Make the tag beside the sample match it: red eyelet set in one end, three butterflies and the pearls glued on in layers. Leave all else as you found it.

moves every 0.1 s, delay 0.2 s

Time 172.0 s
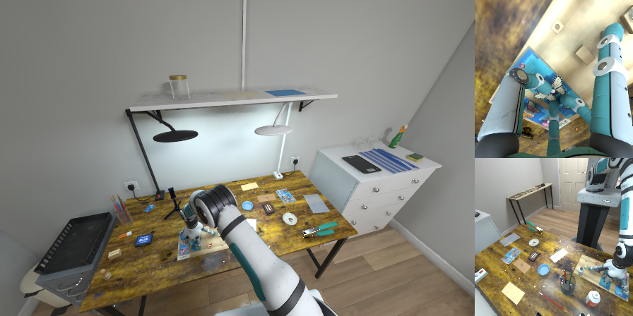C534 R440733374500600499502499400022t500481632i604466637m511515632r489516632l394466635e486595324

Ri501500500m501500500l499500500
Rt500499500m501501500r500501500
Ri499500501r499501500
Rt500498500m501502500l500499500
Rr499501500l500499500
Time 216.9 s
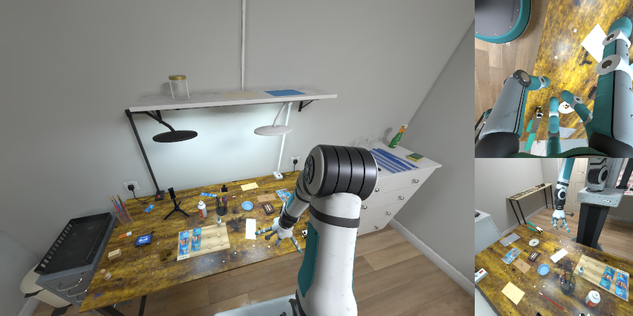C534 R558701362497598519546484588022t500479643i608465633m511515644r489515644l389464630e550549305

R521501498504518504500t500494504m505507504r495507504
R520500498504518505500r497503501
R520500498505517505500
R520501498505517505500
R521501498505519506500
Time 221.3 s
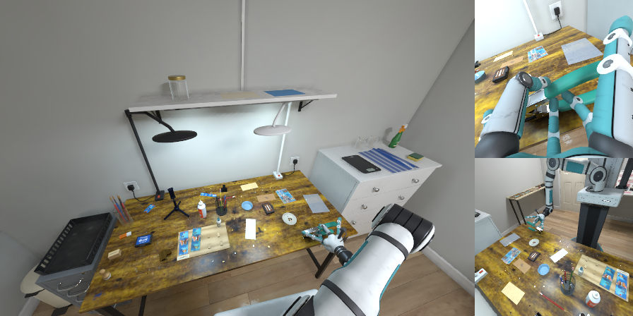C534 R624718383491530595535590475021t500482644i609465633m510515644r489515645l388464630e611600310

Rm500500502r500500502l497499497
Rt500496502m499499502r501499502
Rm498497501r502497501
Rm497495500r503495500
Rm496495499r504495499
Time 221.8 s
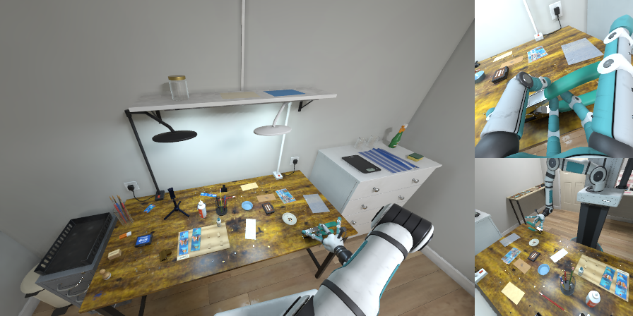C534 R624718383491530595535590475024t500477647i610464632m511515647r489515647l390464632e611600310

Rm496495499r504495499
Rm496495500r504495500
Rt500501499m499498499r501499499
Rt500510496i501500499m495493495r505494495l498499498
Rt500519489i498501501m490486487r510486488l501500501
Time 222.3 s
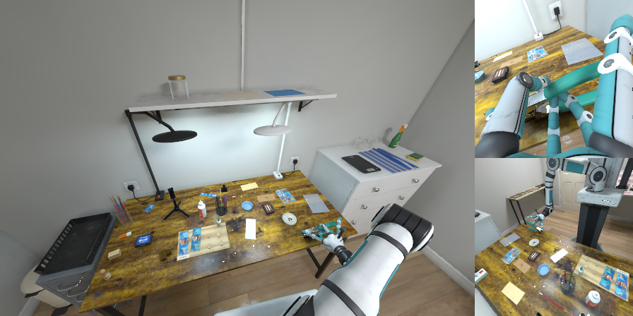C534 R624718383492530595535590475016t500477647i610464631m507511648r492510648l390464632e611600310

Rt500526483i496502504m485479481r515480482l504501503
Rt500524483i495502504m485479481r515479481l506502505
Ri495501503l506502505
Ri496501503l506502505
Ri494502504
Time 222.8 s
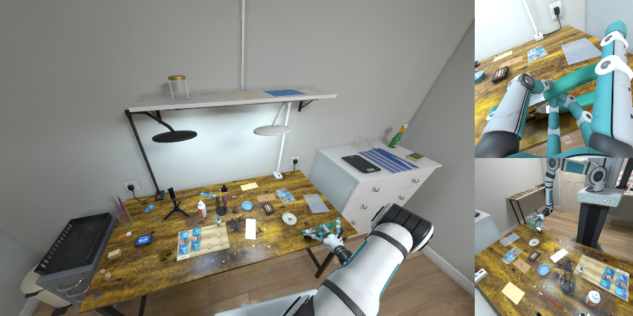C534 R624718383491530595535590475009t500484644i604466637m505509645r494509645l395466636e610600310

Ri494502504
hold
Ri496501502
hold
Ri497501502r515479481
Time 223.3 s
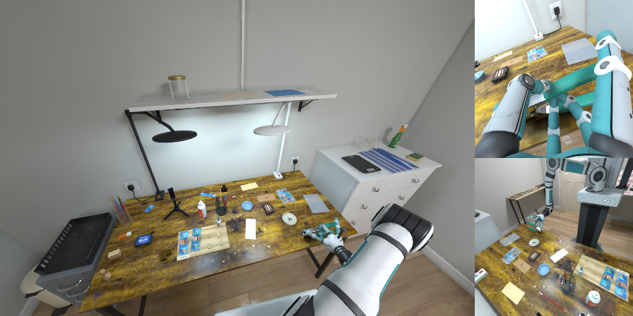C534 R624718383492530595535590475009t500484644i594469643m505509645r494509645l400467640e611600310

Ri496501502
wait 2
R498495506499499500500
R497493513496498499500i499501500
R495493519491498498500
R494494521487498497500
R494495519484499496500
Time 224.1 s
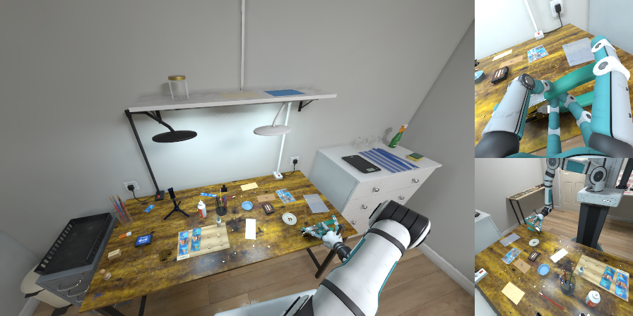C534 R623717389490539592538587467009t500484643i590471645m506509645r494509645l400467640e607596312

R496497515483500496500
R496499511482501496500
R497499509482501496500
R497499507482501497500
R497500507482501497500
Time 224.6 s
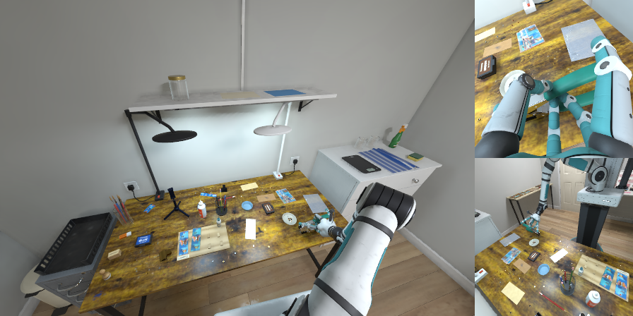C534 R621717396493564577543571444009t500484643i590471645m506509645r494509645l400467640e596585318

R497500506482501496500
R497500505483502496500
R498500503486502497500
R499501502489501498500
R499501502490501498500t500522485i499500501m486478481r516479480
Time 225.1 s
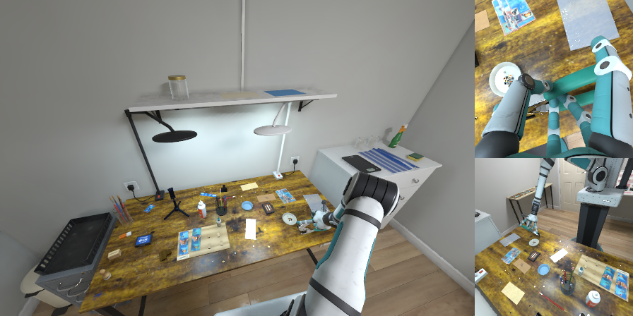C534 R621719399500586552545546424009t500484643i590471645m505509645r494509645l400467640e588580322

R499501502490501498500
R498501502490500498500
R498502501491500498500
R499502501491501498500
R499502501489501498500
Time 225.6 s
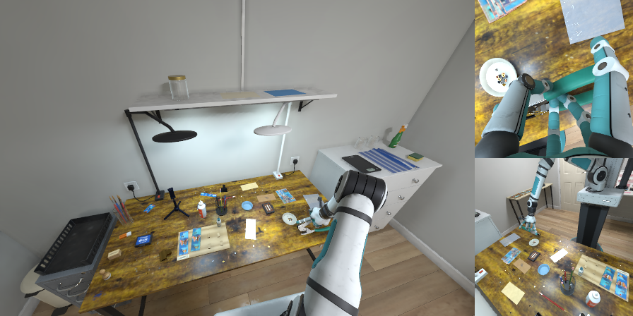C534 R621721400503593538546532417009t500484643i589471645m505509645r494509645l400467640e584582325

R499503501487501498500
R499505502486501497500
R499506502484501496500
R499508502482500496500
R500508502482500497500
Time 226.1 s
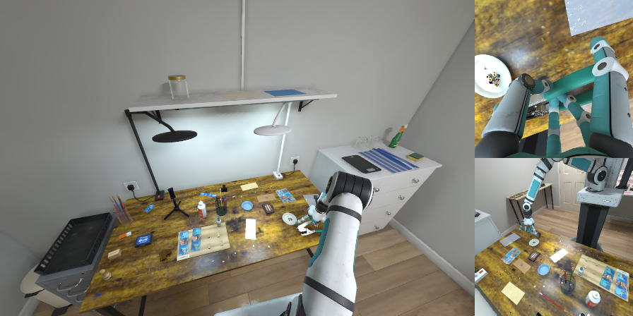C534 R620725401507599515545510411009t500484643i589471646m505509645r494509645l400467640e581588331

R500509502482501497500
R499509501482501497500
R498509501483500497500
R499507501486500497500
R499505500490500498500
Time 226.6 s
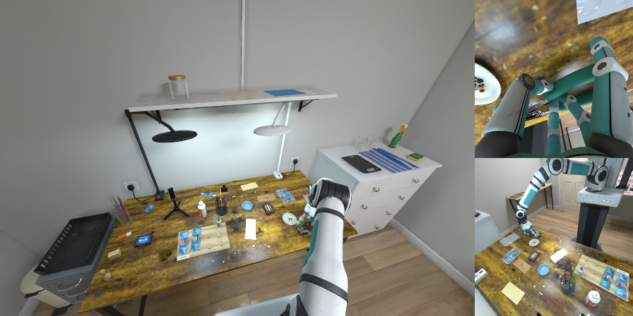C534 R621730401512597482544478413009t500484643i589471646m506509645r494509645l400467640e578607340

R499502499495500499500
hold
hold
Rt500517490m488484487r513484486
Rt500506497m496494496r505494496
Rt500500499m500501500r500501500
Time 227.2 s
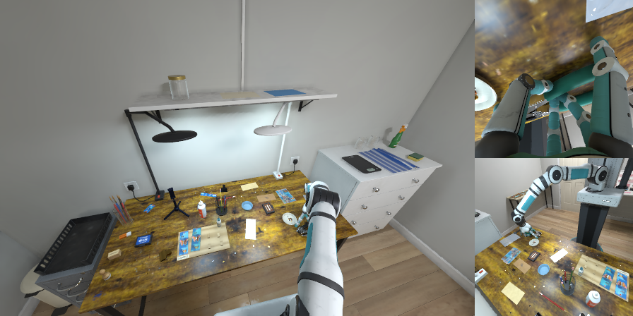C534 R621732401514595473544469416009t500484644i589471646m506509646r494509645l400467640e577614342

Rt500500499
Rt500500499m500500499r500501499
Rm500500499r500500499
Rt500498500m501502500r499502500
Rm501502500r499502500
Rt500499499
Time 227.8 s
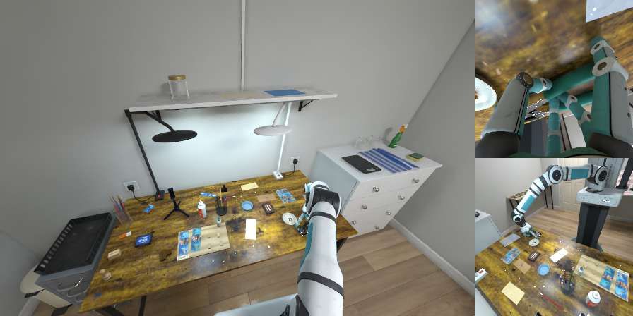C534 R621732401514595473544469416015t500480644i589471646m507511646r493511645l400467640e577614342

hold
Rr499501500
Rt500495501i510497495m504505500r496505500l495498496
Rt500493503i513496492m506507501r494507501l493498495
Ri513496492l493498495
Rt500495502i511496492m504505501r496505501l494498495
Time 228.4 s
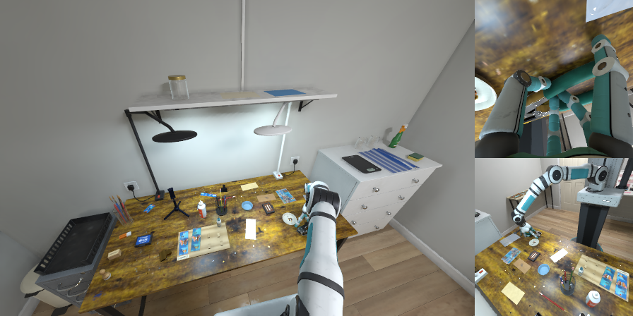C534 R621732401514595473544469416029t500474645i599468640m512517646r488517646l395466636e577614342

R499498500t500496501i511496491m503504500r497504501l495499496
R499496500t500496501i508497493l495498495
R498491501t500496501i506498495
R498486503t500499500l497499497
R497478505t500501500l497499497
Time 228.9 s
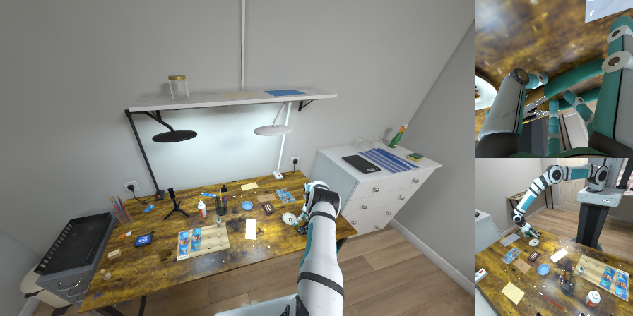C534 R620730402514595473544469416040t500469647i611464630m516522646r484522647l390464632e577613342

R496472505t500499500m502503500r498503500
R496465505t500495500m504506500r496506500l496499496
R497460503t500491500m506508500r494508500
R498456503t500490500m507509500r493509500
R498456502t500489500m507509500r493509500
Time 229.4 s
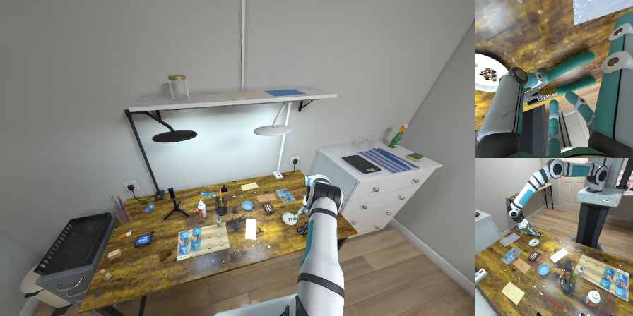C534 R619715405514595473544469416052t500464647i613463629m519527646r481527647l390464631e575604340

R498464501t500494500
R499475500t500498500
R499487500
hold
hold
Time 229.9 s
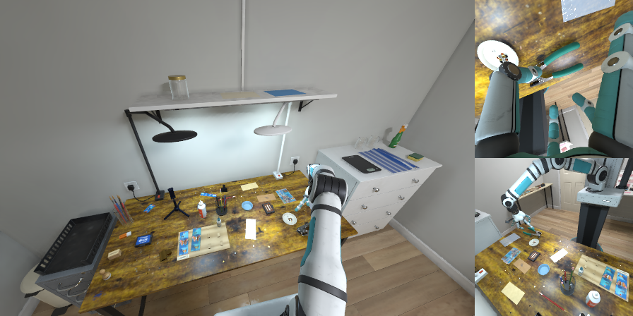C534 R618699406514595473544469416072t500455647i613463629m526536646r474536647l389464631e573595338

hold
R500499498
hold
hold
hold
hold
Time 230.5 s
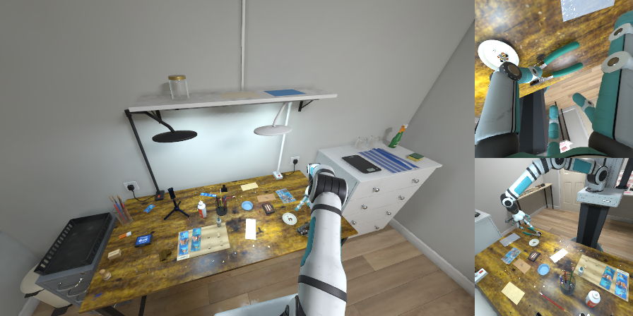C534 R618699406514595473544469416073t500456647i613463629m526536646r474536647l389464631e573595338

hold
hold
hold
hold
hold
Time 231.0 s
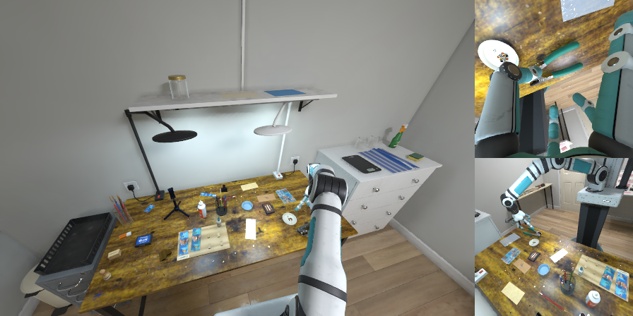C534 R618699406514595473544469416073t500456647i613463629m526536646r474536647l389464631e573595338

hold
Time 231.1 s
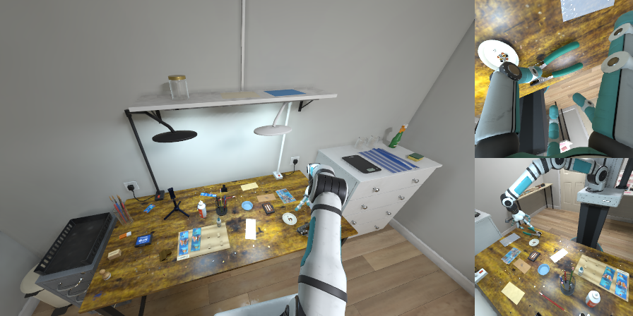C534 R618699406514595473544469416073t500456647i613463629m526536646r474536647l389464631e573595338

hold
hold
hold
hold
hold
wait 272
done
